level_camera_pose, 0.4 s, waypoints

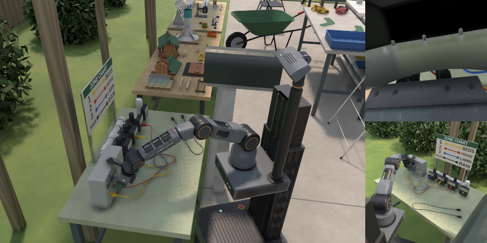R -285 1168 1173, -46 89 2, 15 6 99, 26. Base. Camera 2061, 1 56 83, 100 -2 0
R429792543454589502515506599026 B500500500

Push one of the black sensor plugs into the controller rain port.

R431789544454589502515506599028
